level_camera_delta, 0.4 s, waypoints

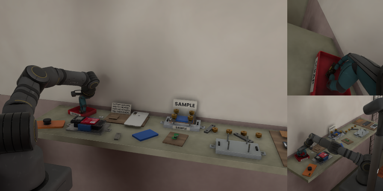R -293 503 1294, -4 100 -2, -40 0 92, 10, tips 15 23 91, 15 53 92, 6 38 53. Base. Camera 512, 1 30 95, 100 -2 0

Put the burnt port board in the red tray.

R500504500500500500490t500504498i501494498m500500500 B500500500
